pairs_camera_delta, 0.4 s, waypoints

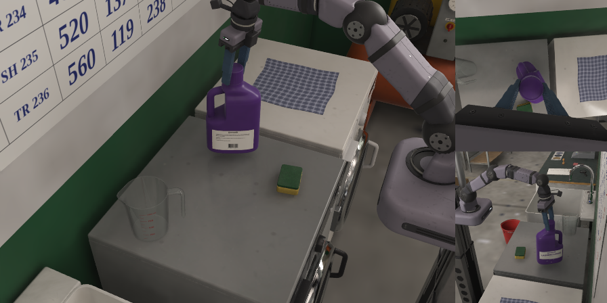R 16 -219 1389, -14 67 73, 61 -52 60, 57. Camera 1053, 1 -75 -66

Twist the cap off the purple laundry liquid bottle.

position x=+3 y=-5 z=-7 rotation rx=+0.2 ry=-0.2 rz=+0.2 grip=-10
